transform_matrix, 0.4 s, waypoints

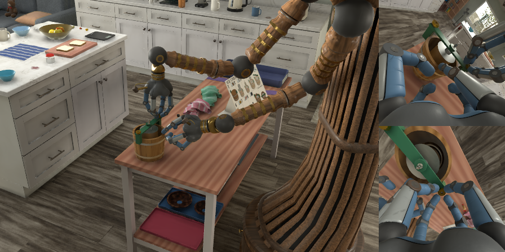R 727 -145 830, 1 0 -100, -31 -95 0, 23, tips 0 -23 177, 21 0 176, 0 20 175, -19 -1 176. L 692 -51 786, 92 -25 -31, 30 -8 95, 15, tips 0 0 179, 34 0 132, 0 -34 132, -34 0 132. Base. Camera 615 1502 1714, -2 -87 -50, -100 1 2
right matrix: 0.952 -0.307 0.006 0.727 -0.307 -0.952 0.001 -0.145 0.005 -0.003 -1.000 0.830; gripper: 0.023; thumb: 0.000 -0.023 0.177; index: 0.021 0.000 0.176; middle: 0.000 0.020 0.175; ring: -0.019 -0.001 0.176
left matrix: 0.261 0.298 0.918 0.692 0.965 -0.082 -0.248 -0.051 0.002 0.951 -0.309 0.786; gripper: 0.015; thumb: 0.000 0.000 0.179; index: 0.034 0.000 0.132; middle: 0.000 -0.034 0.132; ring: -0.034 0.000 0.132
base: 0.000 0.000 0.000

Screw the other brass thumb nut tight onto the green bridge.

right matrix: 0.890 0.455 0.016 0.727 0.454 -0.890 0.031 -0.145 0.028 -0.020 -0.999 0.829; gripper: 0.039; thumb: 0.000 -0.029 0.179; index: 0.029 0.000 0.178; middle: 0.000 0.029 0.178; ring: -0.029 0.000 0.178
left matrix: 0.260 0.300 0.918 0.692 0.966 -0.083 -0.247 -0.051 0.002 0.950 -0.311 0.785; gripper: 0.000; thumb: 0.000 -0.005 0.176; index: 0.034 0.000 0.133; middle: 0.000 -0.035 0.132
